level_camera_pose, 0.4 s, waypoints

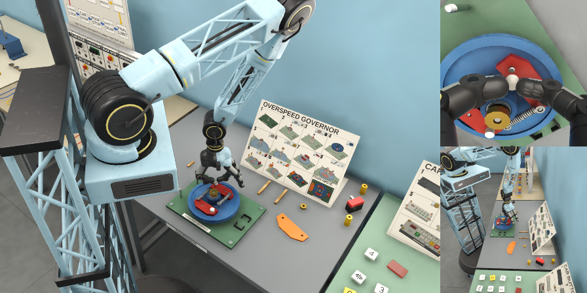R -14 1064 1013, 1 100 0, 98 -1 18, 7, tips 0 -17 159, 30 97 176, 0 13 161, -30 95 176. Base. Camera 1151, 0 66 75, 100 0 0
R496766503501600500598499518007t500500500i500500500m500500500r500500500 B500500500

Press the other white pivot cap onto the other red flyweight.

R496768505500600500598500518000t500510494m500486492
